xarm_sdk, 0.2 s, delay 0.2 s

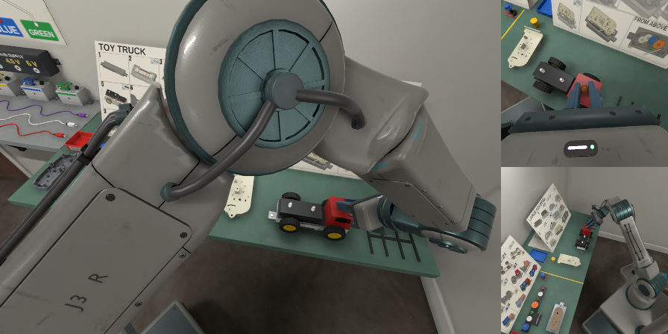R 638 -119 111, 28 57 -77, 90 -44 0, 15. Camera 266 -129 550, 51 42 -75, 67 -74 5
arm.set_servo_cartesian([638.4, -118.6, 110.6, 179.8, -39.2, 63.7])
arm.set_gripper_position(114)

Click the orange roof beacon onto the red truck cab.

arm.set_servo_cartesian([638.5, -118.6, 114.9, 180.1, -38.8, 63.5])
arm.set_gripper_position(2)
